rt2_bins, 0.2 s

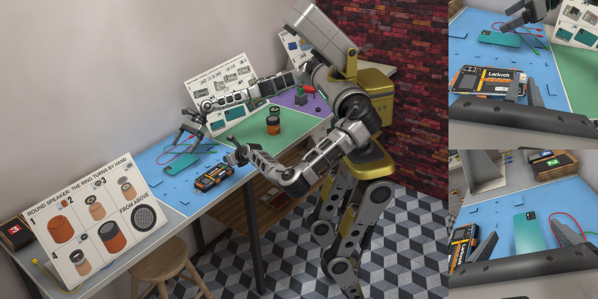R 656 -291 86, 66 48 -58, 58 -81 -1, 110. L 476 -137 83, 41 -74 -53, -88 -48 0, 17. Base. Camera 577 1449 1125, -5 -85 -53, -98 14 -13

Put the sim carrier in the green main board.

0 128 128 128 128 128 128 0 149 161 125 127 128 138 227 128 128 128
